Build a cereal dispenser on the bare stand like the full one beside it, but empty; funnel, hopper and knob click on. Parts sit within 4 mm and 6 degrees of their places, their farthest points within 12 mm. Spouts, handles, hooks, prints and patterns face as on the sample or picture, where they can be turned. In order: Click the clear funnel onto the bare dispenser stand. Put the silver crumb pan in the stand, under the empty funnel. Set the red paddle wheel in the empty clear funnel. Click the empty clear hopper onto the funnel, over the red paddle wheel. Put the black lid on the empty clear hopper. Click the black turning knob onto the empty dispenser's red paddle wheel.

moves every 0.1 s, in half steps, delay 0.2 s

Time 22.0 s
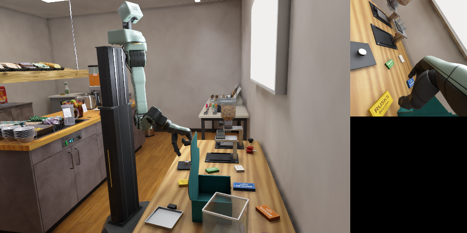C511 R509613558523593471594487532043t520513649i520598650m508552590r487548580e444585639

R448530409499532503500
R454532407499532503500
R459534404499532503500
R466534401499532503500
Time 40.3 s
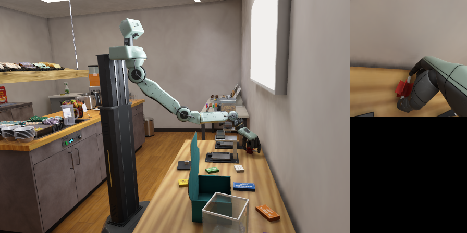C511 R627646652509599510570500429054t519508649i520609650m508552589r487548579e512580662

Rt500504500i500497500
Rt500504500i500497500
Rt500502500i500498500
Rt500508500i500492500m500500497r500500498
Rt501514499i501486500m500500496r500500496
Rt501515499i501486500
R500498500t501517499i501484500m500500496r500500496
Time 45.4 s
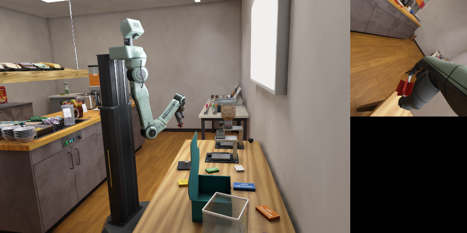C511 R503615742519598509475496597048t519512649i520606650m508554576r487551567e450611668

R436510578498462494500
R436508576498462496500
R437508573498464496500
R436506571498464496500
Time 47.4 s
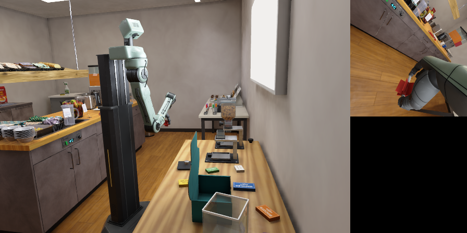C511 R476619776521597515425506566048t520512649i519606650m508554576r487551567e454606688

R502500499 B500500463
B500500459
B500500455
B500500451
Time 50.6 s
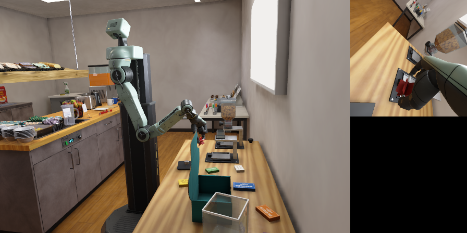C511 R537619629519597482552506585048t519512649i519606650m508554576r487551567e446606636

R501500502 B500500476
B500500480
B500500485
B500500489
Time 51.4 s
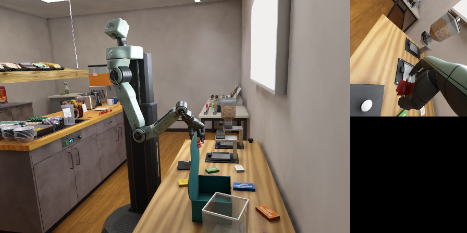C511 R532619617516597480561506579048t519512649i519606650m508554576r487551567e442606633

B519500518
B525501524
R500500500 B530501530
R501500502 B535501534
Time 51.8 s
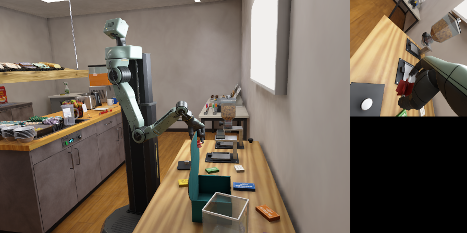C511 R532619616517597481558506581048t519512649i519606650m508554576r487551567e441606627

B541501539
B546502544
B550502549
B554503551
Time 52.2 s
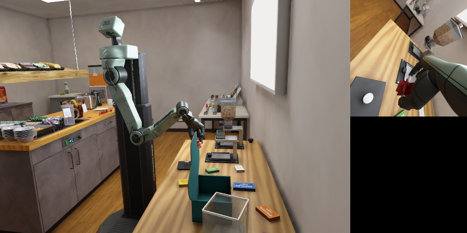C511 R531619614519597482550506586048t519512649i519606650m508554576r487551567e440606618

R500500500 B557503555
R500500500 B559503556
B562503558
B564504560
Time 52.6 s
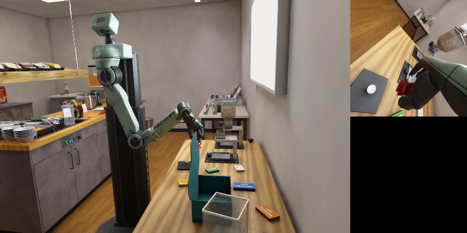C511 R530619610522597486536506593048t519512649i519606650m508554576r487551567e439606600

B564504562
B564504561
R501500502 B564504560
B563504559
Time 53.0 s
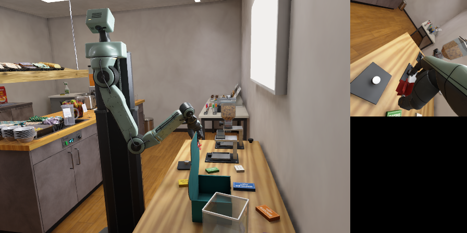C511 R530619605524597491515506599048t519512649i519606650m508554576r487551567e444606573

B562504558
B559503555
B556503552
B553503550
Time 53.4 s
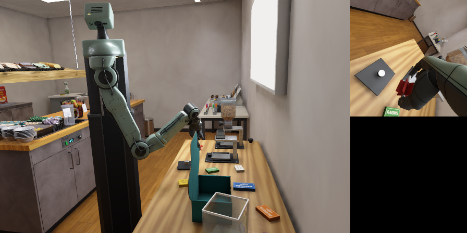C511 R530619601525597495499506600048t519512649i519606650m508554576r487551567e450606558

B549503547
B544502541
R500500500 B539502536
Rt499516499i502483500 B534502532
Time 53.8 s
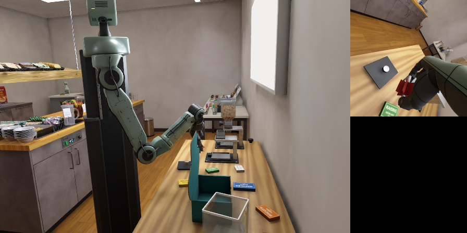C511 R532619596526597499482506598048t519512649i519606650m508554576r487551567e461606538

B529502527
B523501520
B517501514
R500500500 B510501509
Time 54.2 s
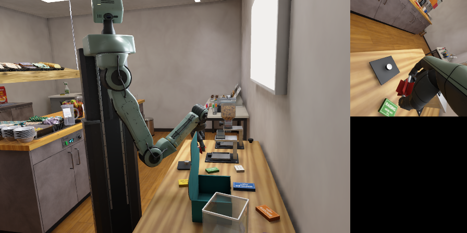C511 R533619594526597502472506596048t518512649i520606650m508554576r487551567e467606530

Rt502516499
hold
hold
hold
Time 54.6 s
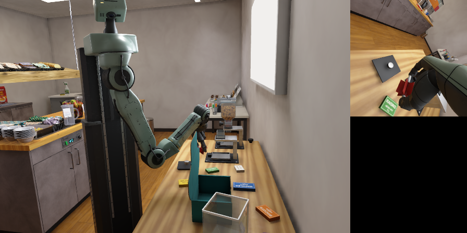C511 R534619592526597502471506595048t518512649i520606650m508554576r487551567e469606528

hold
hold
hold
hold
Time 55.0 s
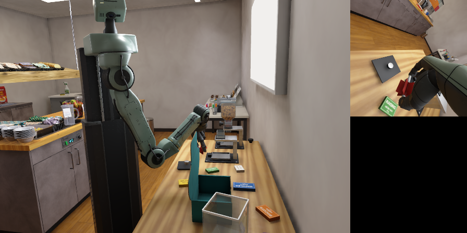C511 R533619593526597502470506595048t518512649i520606650m508554576r487551567e469606529

hold
Rt503516499
hold
R504494505502496499500
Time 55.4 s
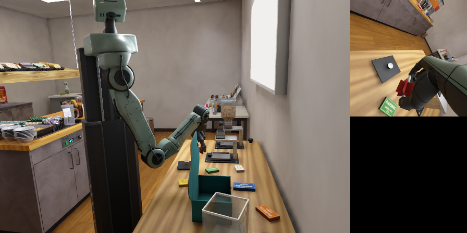C511 R533619593526597502470506595048t519512649i520606650m508554576r487551567e469606529

R512484513503490497500
R523472525507482495500
R532460537510476494500
R541452544511470491500
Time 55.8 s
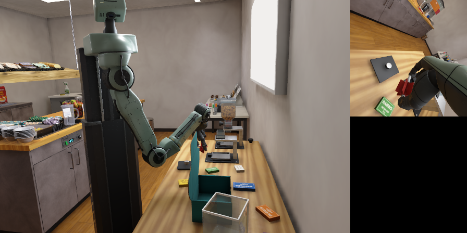C511 R535617595527596505465505594049t520512649i520605650m508554576r487551567e471605530

R546446548513468490500
R548444550514468492500
R547444548514466492500
R546444548516466491500
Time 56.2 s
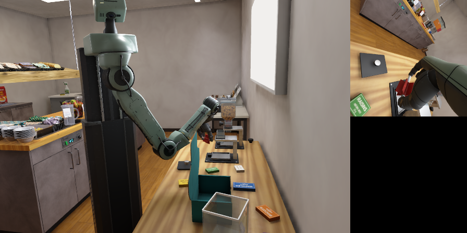C511 R546604607530593523442499582049t520512649i520605650m508554576r487551567e487596538

R545446547514466492500
R547448548514466492500
R550450549514466492500
R547462546511468491500
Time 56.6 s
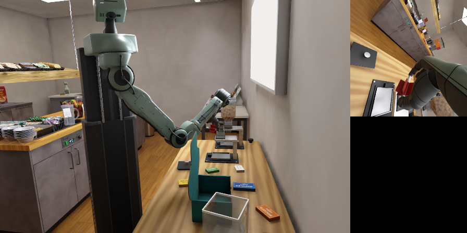C511 R555594617527588538425495566049t520512649i520605650m508554576r487551567e498587543

R544474545510470492500
R537490539508470493500
R530506536507470491500
R521522530507470491500
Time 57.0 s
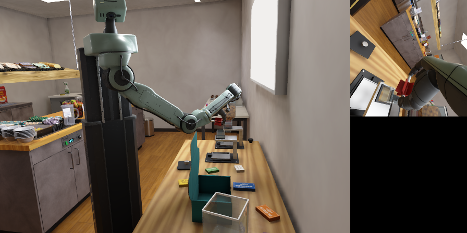C511 R565586629519583552409495542049t520512649i520605650m508554576r487551567e513567552

R515534526505472491500
R508540519503478492500
R501536508
R498526501
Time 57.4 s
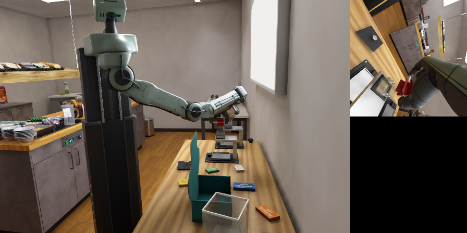C511 R569592635513580559403498523049t520512649i520605650m508554576r487551567e518557556

R499512498500500500500
hold
hold
hold
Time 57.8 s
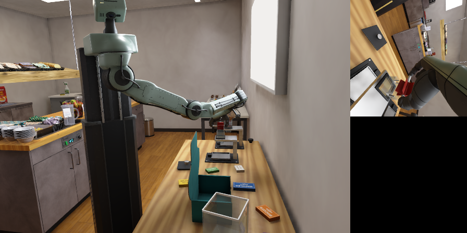C511 R568597636512579560402499521049t520512649i520605650m508554576r487551567e518556557

hold
R498508501501500497500
R498516501
R498522501502502499500
R500524500
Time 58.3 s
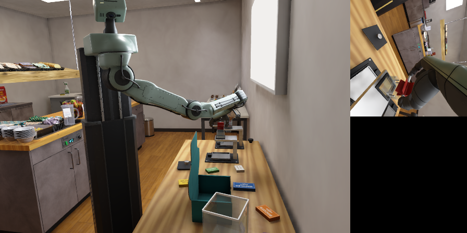C511 R568598636513579560402500521049t520512649i520605650m508554576r487551567e518557557

R499524498
R500522500
R500522500
R500522500
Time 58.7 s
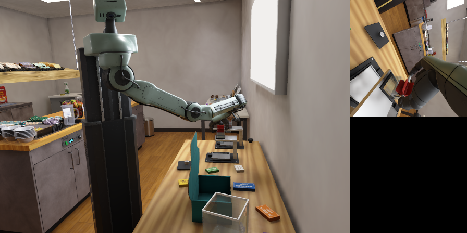C511 R568602636513579560402500521049t520512649i520605650m508554576r487551567e517558556

R499520498
R499518498
R500510500
hold
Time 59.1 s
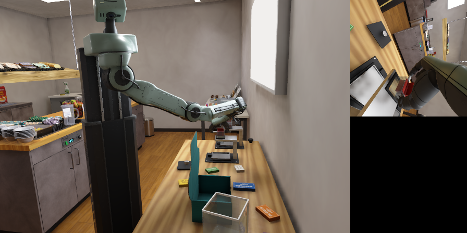C511 R568608636513579560402500522049t520512649i520605650m508554576r487551567e517558556

hold
hold
R499500498t500508499i500492500
R499502498t501500500i500499500
R500502500t500499500i500501500
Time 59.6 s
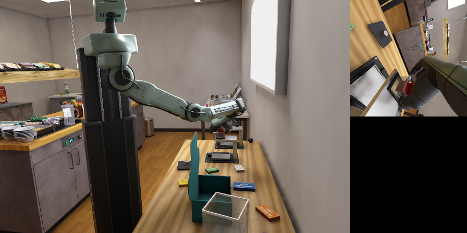C511 R568609636514579560402500522049t520512649i520605650m508554576r487551567e517558556

hold
Rt500499500i500501500
Ri500501500
Rt500495500i500505500m500500501r500500501
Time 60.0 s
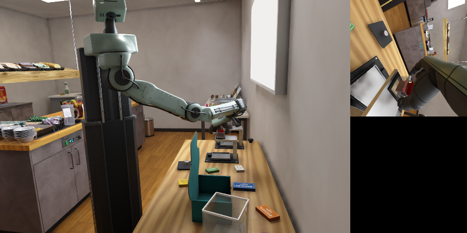C511 R568609636514579560402500522052t520510649i520607650m508554576r487551567e517558556

R500498500t500489500i500508500m500499506r500498506
R500486500m500500507
R499470498t499494500m500500507r500499506
R498448496i499499500m500500507r500499507
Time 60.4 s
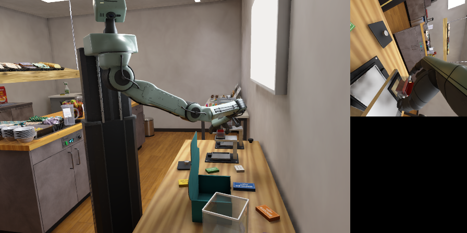C511 R568609636514579560402500522059t520505649i520612650m508553578r487551569e517558556

R498432494498504501500m500499506r500499506
R496446484496514500500i500498500
R492472475496524500500m500500502
R490484470496528502500r500500501
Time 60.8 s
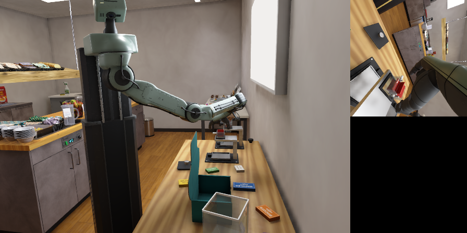C511 R569598635514579560403501523066t519498649i519615650m508553587r487548578e517559556

R490484465494530502500
R488484460494534500500
R485482458494536500500
R483480457494536500500
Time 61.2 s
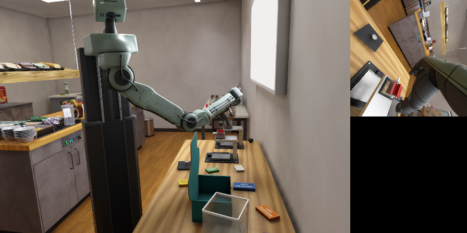C511 R567593627528582551411502545065t519498649i520613650m508553589r487548580e509574549

R482478456494538500500
R481480454496538502500
R479478453498536501500
R478478451498536501500
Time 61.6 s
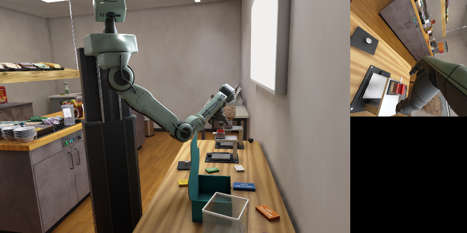C511 R564588617541584537428505569065t519498649i520613650m508553589r487548580e501584544

R477478449498538501500
R476480445500538500500
R476482441502536499500
R477484438503536501500
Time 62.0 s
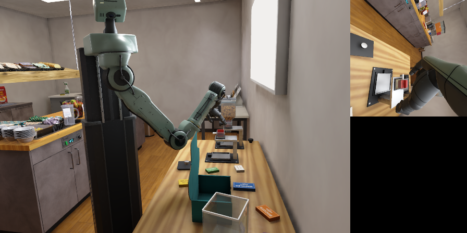C511 R560584607548584525447505585065t519498649i520613650m508553589r487548580e496590541

R480486435503536501500
R483490431504536500500
R486494428507538501500
R489496425507538501500
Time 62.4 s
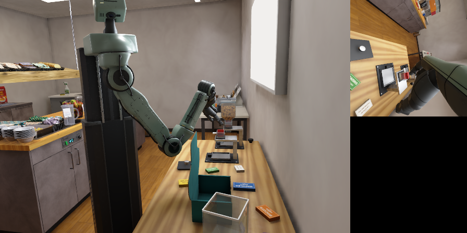C511 R555580590554583511476502597065t519498649i520613650m508553589r487548580e487597533

R496500420507536501500
R500504416510536503500
R503506410510536503500
R506508407510534503500
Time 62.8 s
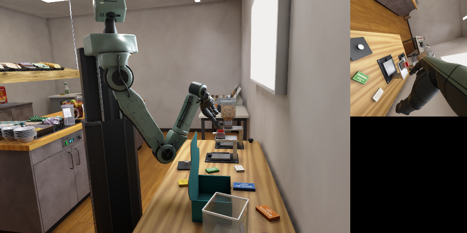C511 R553579575555584503501496600065t519498649i520613650m508553589r487548580e482601527

R509510406512536502500
R510510403512536504500
R513508400512534504500
R514508397512534504500
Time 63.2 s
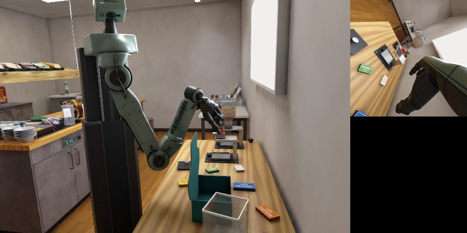C511 R554581554553585496528487595065t519498649i520613650m508553589r487548580e474605518

R512506396510536504500
R509504395510536504500
R508498393510536504500
R506496392511536506500
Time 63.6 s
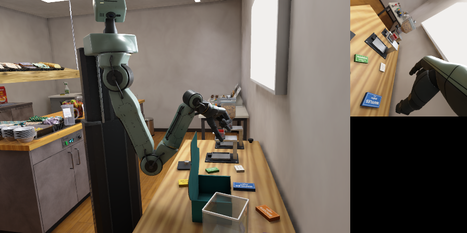C511 R557583529547588491555479581065t519498649i520613650m508553589r487548580e468608509

R500492394511536506500
R496490394509536505500
R491488393509536505500
R488488395507536508500
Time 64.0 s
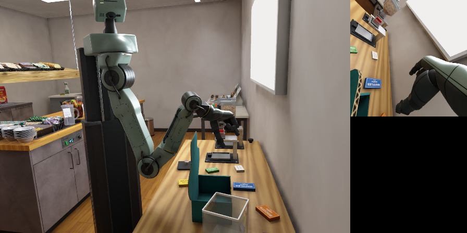C511 R558582508541590488573475564065t519498649i520613650m508553589r487548580e468607504

R483488395507538508500
R479488396505538507500
R474490398503538507500
R471494402503536507500
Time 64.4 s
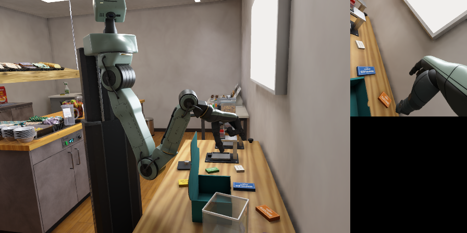C511 R555580484533593485589475539065t519498649i520613650m508553589r487548580e470606496

R472500404502536506500
R472506404500538506500
R470512404500538504500
R469518407498538505500
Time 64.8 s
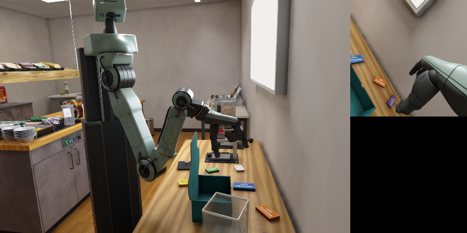C511 R548579462524595481597478512065t519498649i520613650m508553589r487548580e471604489

R470524409498538505500
R472530410497538503500
R473536412494538502500
R474540415493538503500
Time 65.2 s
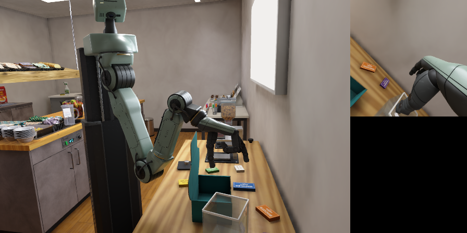C511 R541583441514596476597482484065t519498649i520613650m508553589r487548580e468604486

R476540424493534503500
R482538438494526500500
R493536466496514500500
R498530490
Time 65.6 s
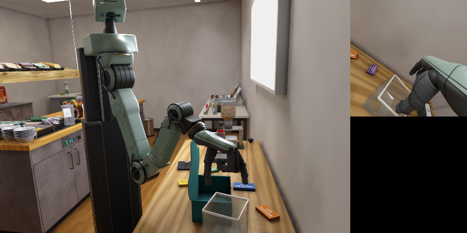C511 R535591423505595471589482458065t519498649i520613650m508553589r487548580e464606487

hold
R503504501
hold
hold
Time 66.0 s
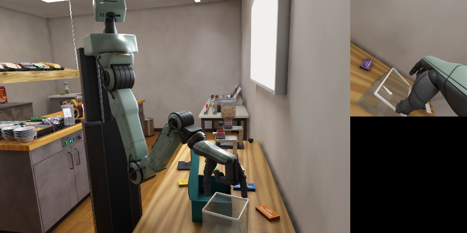C511 R534597418503595469586481453065t519498649i520613650m508553589r487548580e460607490

R500500500500502500500i500501500
Rt500492499i501510497m499503509r500500503
Rt500478494i503525489m498522533r499504521
Rt499467486i506534481m497565545r497539551
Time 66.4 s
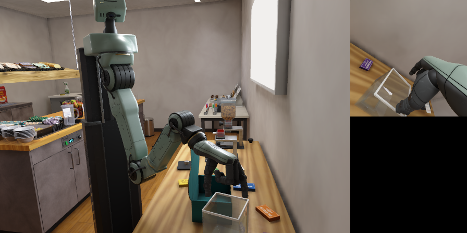C511 R534597418503595468586481452066t519498649i520614650m508553589r487548580e461607490

Rt498469481i506530480m498586527r496583547
Rt497480484i504518486m499578502r497595519
Rt501491491r501565494
Rt502496495m500517494
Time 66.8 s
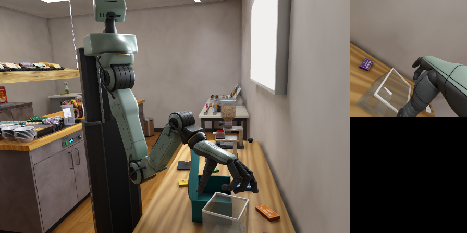C511 R534597418503595468586481452115t519466636i525648632m505612637r483586632e461607490

Rr501512493
R500502500t501502500i501498502m500499502r500501501
R500508500t500505504i501495505m500496505r500497504
R498514501t500506504i500495505m500495505
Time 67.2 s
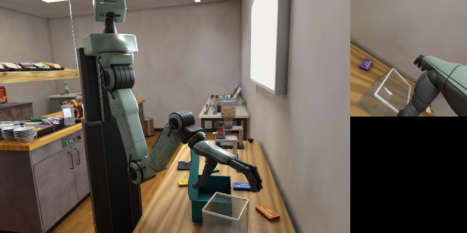C511 R534597418503595468586481452115t520456626i527655626m505655627r484653625e460607490

R498518501t500505505i500495505m500495505r500495504
R500518500t500504505i500495505m500494505r500495504
R501520502t500503505i500495505m500495505r500495504
R501520502t500504504i500494505m500495505r500496504
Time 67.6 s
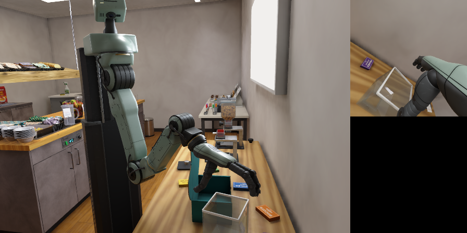C511 R534600418503595469586481452115t520463631i527649632m505649634r484647631e459608492

R501518502500498500500t500504502i500494504m500494504r500496504
R500518500t500503501i500494504m500494504r500496504
R500520500t500502501i500495504m500494504r500494504
R500520500t500502501i500496503m500495503r500494504
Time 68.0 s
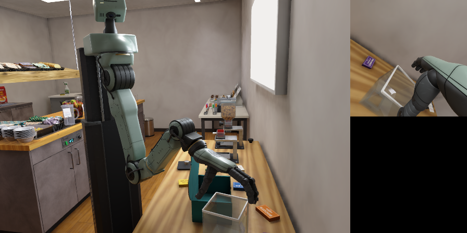C511 R534604418503595469586481453115t520467636i527642638m505642640r484642636e457609494

R501520502i500495504m500495504r500494504
R501518502t500502500i500495503m500495503r500495503
R501518502t500504502i500494503m500495503r500494503
R500520500t500505503i500494503m500495503r500494503
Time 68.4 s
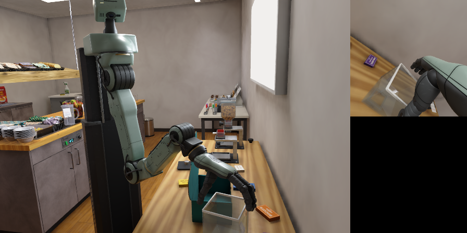C511 R534609419503595469586481453115t520470637i527636643m505635644r484635641e454609496

R500518500t500504504m500495503
R500514500t500504503i500497502m500495503r500496502
Rt500504503i500497502m500495502r499496501
Rt500506503i500501500m500495501r499496501
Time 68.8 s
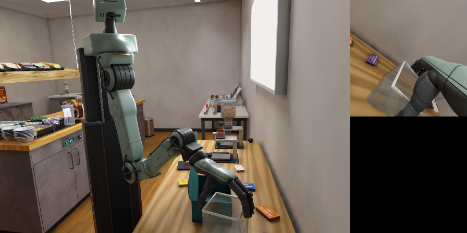C511 R534612419503595469586481453115t520475641i527630646m505630648r484628644e453610497

Rt500506503m500495500r500496500
Rt500506503m500495500r500494500
Rt500505503m500494500r500494500
Rt500505502m500494500r500499500
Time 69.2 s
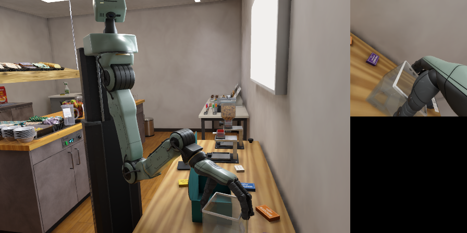C511 R534613419504595469586481453115t519483645i527631646m505622650r484623645e453610498

Rt500502501m500494501
Rt500515504i500491503r500497501
Rt501538505i500478506m500489501r500494501
Rt502560501i499467506m501481500r501490501
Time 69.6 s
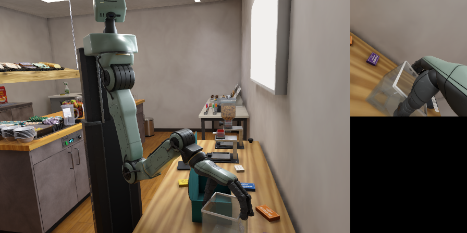C511 R534613419503595469586481453115t520485647i527631646m505619650r484621645e453610498

Rt502559498i499465505m501478499r501489501
Rt501555498m501477499r501488502
Ri500467505
Rt501556498i500469505
